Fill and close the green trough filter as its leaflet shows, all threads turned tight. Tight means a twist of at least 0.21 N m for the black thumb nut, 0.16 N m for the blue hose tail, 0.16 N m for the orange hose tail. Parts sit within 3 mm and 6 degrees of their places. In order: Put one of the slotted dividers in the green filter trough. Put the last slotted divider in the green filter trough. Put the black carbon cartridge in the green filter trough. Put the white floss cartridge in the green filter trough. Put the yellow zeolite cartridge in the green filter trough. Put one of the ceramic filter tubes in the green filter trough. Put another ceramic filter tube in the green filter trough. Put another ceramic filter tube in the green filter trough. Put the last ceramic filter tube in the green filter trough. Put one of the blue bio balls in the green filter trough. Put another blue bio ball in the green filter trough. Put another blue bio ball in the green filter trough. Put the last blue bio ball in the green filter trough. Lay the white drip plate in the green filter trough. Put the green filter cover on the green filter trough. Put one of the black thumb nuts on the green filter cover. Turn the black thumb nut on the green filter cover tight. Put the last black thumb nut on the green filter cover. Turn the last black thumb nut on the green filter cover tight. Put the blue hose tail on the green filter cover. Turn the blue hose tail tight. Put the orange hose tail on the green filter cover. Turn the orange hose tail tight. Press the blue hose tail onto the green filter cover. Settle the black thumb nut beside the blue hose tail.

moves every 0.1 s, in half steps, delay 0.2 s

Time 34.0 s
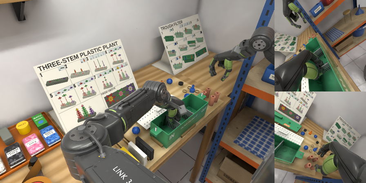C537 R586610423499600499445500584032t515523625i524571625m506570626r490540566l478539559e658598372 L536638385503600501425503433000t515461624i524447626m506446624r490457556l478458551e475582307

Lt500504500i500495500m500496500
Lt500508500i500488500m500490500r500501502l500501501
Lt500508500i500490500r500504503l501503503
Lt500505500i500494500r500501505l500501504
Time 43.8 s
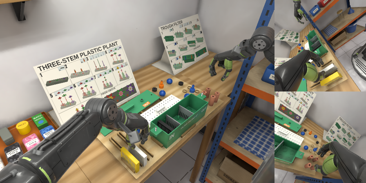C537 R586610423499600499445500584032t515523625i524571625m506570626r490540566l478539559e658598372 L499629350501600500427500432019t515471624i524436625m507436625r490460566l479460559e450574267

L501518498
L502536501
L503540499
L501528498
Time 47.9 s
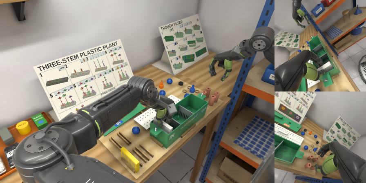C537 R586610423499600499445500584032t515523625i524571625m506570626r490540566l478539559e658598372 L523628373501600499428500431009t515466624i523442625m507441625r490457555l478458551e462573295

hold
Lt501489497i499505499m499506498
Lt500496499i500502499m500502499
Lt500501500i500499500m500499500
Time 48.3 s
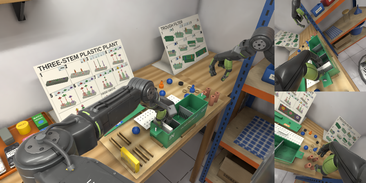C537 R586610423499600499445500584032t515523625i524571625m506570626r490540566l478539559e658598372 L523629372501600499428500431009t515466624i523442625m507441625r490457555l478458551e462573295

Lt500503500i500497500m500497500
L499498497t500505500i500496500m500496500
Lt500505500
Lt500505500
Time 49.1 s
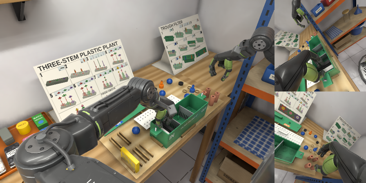C537 R586610423499600499445500584032t515523625i524571625m506570626r490540566l478539559e658598372 L523628373501600499428500431018t515469624i524437626m507436626r490457555l478458551e462573295

L484472483
L466452466t500501500i500499500r500501502l500501501e473468465
L436462438t500499500r500502504
L410488415t499499500l500501501
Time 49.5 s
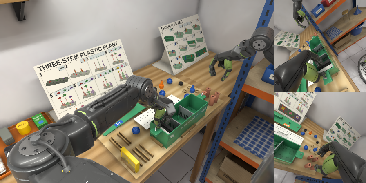C537 R586610424499600499445500584032t515523625i524571625m506570626r490540566l478539559e658598372 L521625370501600499428500431021t515472625i524436626m507436626r490457556l478458551e461572294

L400510403501502498500t500498500r500501504l501501505
L405522406r500500504e465510383
L424534425500502500500t500499500r500500504l500501503
L450538450r500500503l500500502
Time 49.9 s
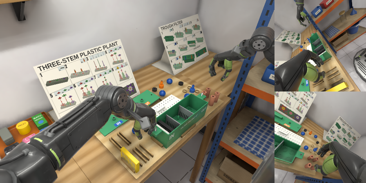C537 R586610423499600499445500584032t515523625i524571625m506570626r490540566l478539559e658598372 L502623353501600500428501431020t515472625i524436626m507436626r490459560l479460554e451570273

L475524475l500500502
L491508491r500500502
L499498497l500500502
Lr500501501
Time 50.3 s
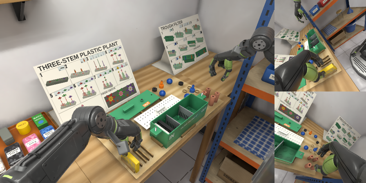C537 R586610423499600499445500584032t515523625i524571625m506570626r490540566l478539559e658598372 L493630344501600500427501431020t515471625i524436626m507436626r490459564l478460558e448573259

L499500497r500501501
L500518500
L503536504502502501500
L504538502
L501530498
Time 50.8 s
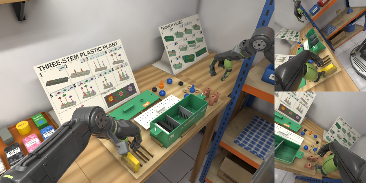C537 R586610423499600499445500584032t515523625i524571625m506570626r490540566l478539559e658598372 L493631344501600500427500431020t515471625i524436626m507436626r490460566l478460559e449574259

L500516496
L499504497
hold
hold
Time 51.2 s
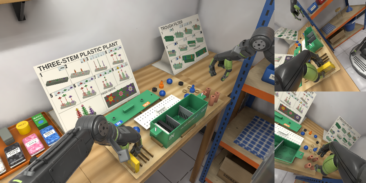C537 R586610423499600499445500584032t515523625i524571625m506570626r490540566l478539559e658598372 L493638345500600500427501432020t515471625i524436626m507436626r490460566l478460559e449577260

Lt500494500i500506500m500506500
hold
Lt500494500i500507500m500506500
Lt500499499i500507499m500502499
Lt500494498i500503499m499503498
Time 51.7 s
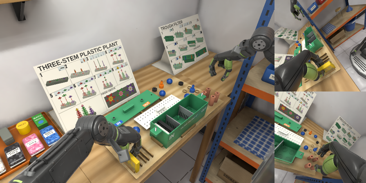C537 R586610423499600499445500584032t515523625i524571625m506570626r490540566l478539559e658598372 L493638345500600500427501432012t515467625i524440626m507440626r490460566l478460559e449577260

Lt501488496i499504498m499505497r500500498l501500499
Lt502482494i498505497m499507497r500500497l501500497
Li498507497
L499494497r500500497
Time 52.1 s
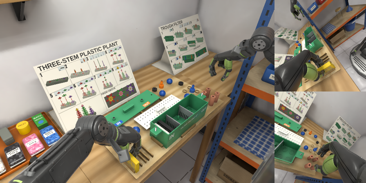C537 R586610423499600499445500584032t515523625i524571625m506570626r490540566l478539559e658598372 L493638345500600500427501432010t515467624i524442626m506442625r490460565l479460559e449577260

L499474497t501485495r500500497l501500498
L503450499l501499498
L515426510r500500497l500499498e496464516
L531412526l500500498e500456538
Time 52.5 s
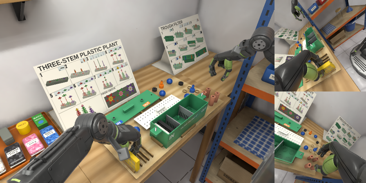C537 R586610423499600499445500584032t515523625i524571625m506570626r490540566l478539559e658598372 L493635345500600501427501432009t515466624i524441625m506442625r490460561l479460556e449576260

L554418547r500499497l500500498e509460568
L571432566e520466593
L583440574l500499498e531470603
L584442575r499499499e540470603
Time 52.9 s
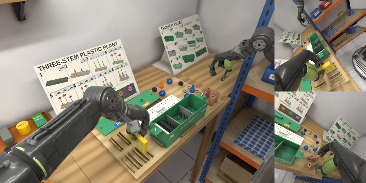C537 R586610423499600499445500584032t515523625i524571625m506570626r490540566l478539559e658598372 L502618352500600500427500432009t515466624i524441625m506442625r491460558l479460553e449568267

L584448575e546468600
L584456572e555472596
L581486569r500499499l500499499e558492586
L572520564e559508575
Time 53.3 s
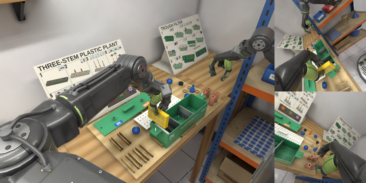C537 R586610423499600499445500584032t515523625i524571625m506570626r490540566l478539559e658598372 L520607370500600500427500432009t515466624i524441625m506442625r490459557l478459552e457561289

L546550541
L519554515
L503536499
hold
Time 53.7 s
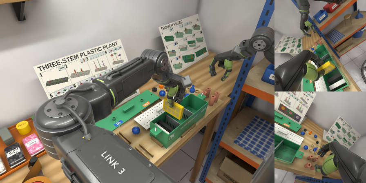C537 R586610424499600499445500584032t515523625i524571625m506570626r490540566l478539559e658598372 L533612381500600500427500432009t515466624i524441625m506442625r490458556l478458551e469562305

hold
hold
L501518498504500497500
L500538500505502496500
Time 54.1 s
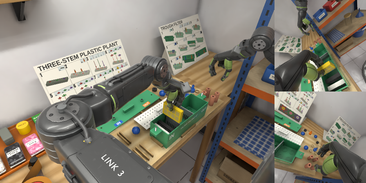C537 R586610423499600500445500584032t515523625i524571625m506570626r490540566l478539559e658598372 L533616381500600500427501432009t515466624i524441625m506442625r490458556l478458551e469565305

L497550496504502497500
L497548496
L499540497
L501530498
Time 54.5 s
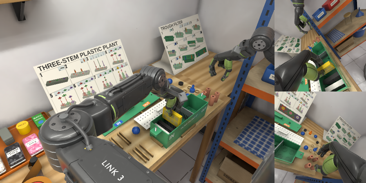C537 R586610423499600499445500584032t515523625i524571625m506570626r490540566l478539559e658598372 L533624382502600503426503433009t515466624i524441625m506441625r490458556l478458551e469570304

L502526496e505510503
L500524496
L499512497
L499502497
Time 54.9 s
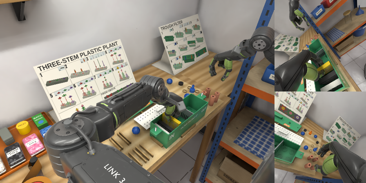C537 R586610423499600499445500584032t515523625i524571625m506570626r490540566l478539559e658598372 L533631382502600503426503433009t515466624i524441625m506441625r490458556l478458551e470574304

hold
hold
R503520499500516500500 Lt500493498i499504499m500504499
R504544502500534500500 Lt499500500i500501500m500501500
R505570503500550500500 Lt500502500i500498500m500498500
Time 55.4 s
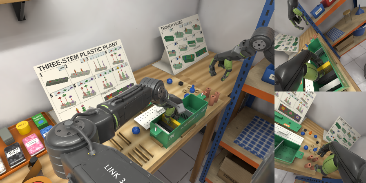C537 R586610423499600499445500584032t515523625i524571625m506570626r490540566l478539559e658598372 L533633382502600503426503433009t515466624i524441625m506441625r490458556l478458551e470575304

R507580504501558498500 L497492496t500504500i500496500m500496500
R505572503501552498500 L490466485i500496500
R503550504500538500500 L473440470i500497500m500496500
R502524501500520500500 L447432442r500502503l500501501
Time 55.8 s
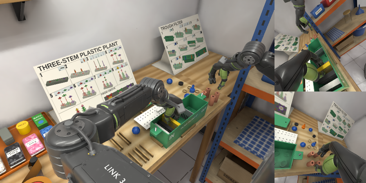C537 R588624425500600499476501597032t515523625i524571625m506570626r490540566l478539559e657604369 L533632382502600503426503433014t515468624i524439625m506439626r490458556l478458551e470575304

R502506496 L422442417i500499500r500502506l501502505e435462417
L409454403497500501500r500501505l500502504
L406462400r500500503l501502506
L406468400497500501500r500500502
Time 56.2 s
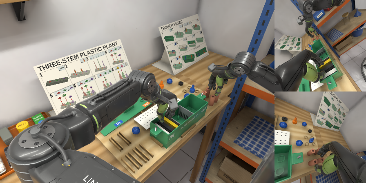C537 R588631425500600499494501600032t515523625i524571625m506570626r490540566l478539559e654608368 L522620371502600503426504433019t515470624i524436625m506436626r490460559l478459552e459568292

L406470400497500501500r500500502l501501504
L405470399r500500502e475488378
L405470399497500501500r500500502e485482376
R499498497 L406468400497500501500r500500502
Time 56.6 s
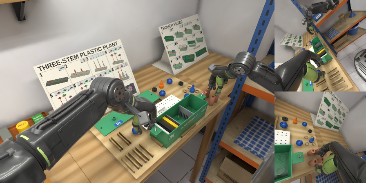C537 R588631425500600499493501600032t515523625i524571625m506570626r490540566l478539559e654608367 L502613350501600503427503432019t515470624i524436626m506435626r490460563l479461558e449565266

L410472401496500500500r500500502
L424474418
L440482438497500501500
L469490465
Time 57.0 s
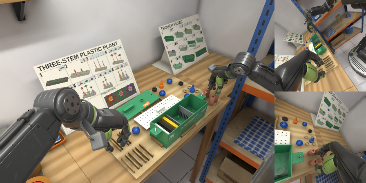C537 R588631425500600499493501600032t515523625i524571625m506570626r490540566l478539559e654608367 L482606329501600502427502432019t515470624i524436626m506435626r490460565l479461560e448563240

L489496487
hold
hold
hold
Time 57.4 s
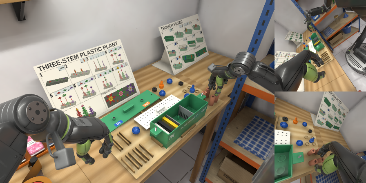C537 R588631425500600499493501600032t515523625i524571625m506570626r490540566l478539559e654608368 L474604320500600501427501432019t515470624i524436626m506435626r490460566l479461560e449562232

hold
hold
R503498499
hold
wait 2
